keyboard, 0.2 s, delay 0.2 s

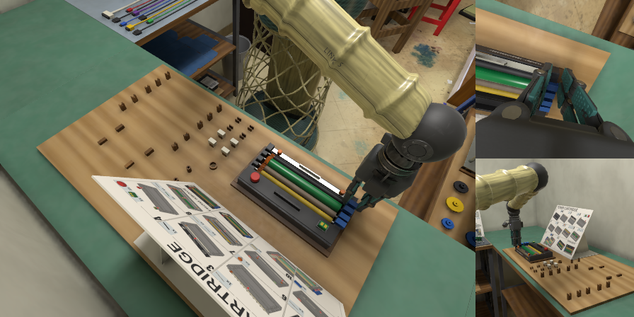R 281 513 217, 0 100 -1, 77 -1 -64, 21. Camera 585, 1 85 52, 100 -1 0

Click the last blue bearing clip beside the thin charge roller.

> f5 w1 x21
